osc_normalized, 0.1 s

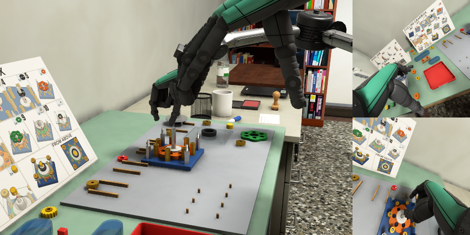R 640 -216 121, 7 12 -99, 92 -38 2, 19, tips 15 23 125, 15 70 125, 7 44 73, -10 40 66, -22 39 59. L 422 292 307, 0 0 -100, -100 0 0, 96, tips 15 12 123, 21 -106 124, 4 -106 125, -13 -107 122, -28 -104 102. Base. Camera 401 732 408, 21 -94 -28, -98 -22 1

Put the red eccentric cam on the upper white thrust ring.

[0.131, 0.043, -0.032, 0.002, 0.009, 0.047, 0.60, 0.000, 0.000, 0.000, 0.000, 0.000, 0.000, 0.000, 0.000, 0.000, 0.000, 0.000, 0.000, 0.000, 0.000, 0.000, 0.000, 0.000, 0.000, 0.000, 0.000, 0.000, -1.00, 0.000, 0.000, 0.000, 0.000, 0.000, 0.000, 0.000, 0.000, 0.000, 0.000, 0.000, 0.000, 0.000, 0.000, 0.000, 0.000, 0.000, 0.000]
